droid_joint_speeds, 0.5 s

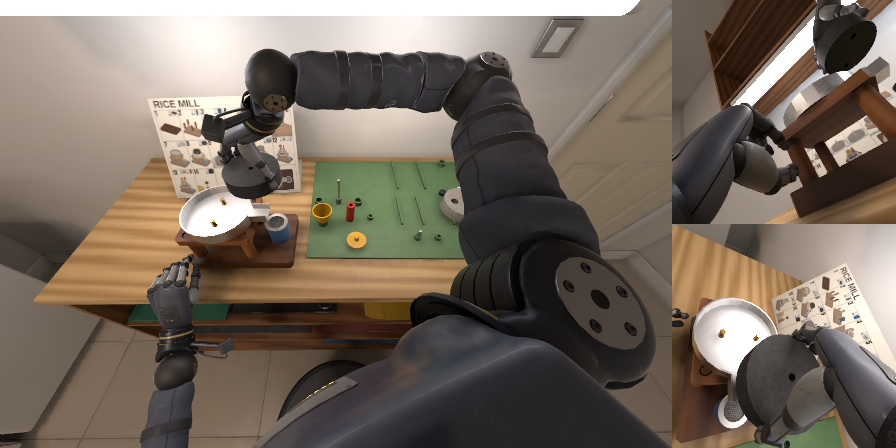R joints 104 44 -91 112 76 -68 47, 537 -104 236, -1 0 -100, 91 42 -1, 96, tips 15 -14 121, 21 115 118, 4 115 121, -13 111 119, -28 108 100. L joints -8 14 -17 101 -2 29 14, 521 101 69, 89 -42 -17, -16 7 -98, 10, tips 15 -29 124, 15 -64 126, 7 -44 74, -10 -40 66, -21 -40 60. Torso joints 708. Base. Head -34 52. Camera 115 -41 552, 52 -35 -78, -56 -83 0

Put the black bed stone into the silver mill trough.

[-0.03, -0.06, -0.01, -0.03, -0.03, 0.02, 0.00, 0.00, 0.000, 0.000, 0.000, -0.001, 0.002, -0.001, 0.000, 0.000, 0.000, -0.001, 0.002, 0.000, 0.000, 0.000, 0.000, 0.00, 0.00, 0.00, 0.00, 0.00, 0.00, 0.00, 0.89, 0.000, 0.000, 0.000, 0.000, 0.000, 0.000, 0.000, 0.000, 0.000, 0.000, 0.000, 0.000, 0.000, 0.000, 0.000, 0.001, 0.000, 0.000, 0.000, 0.00, 0.00]
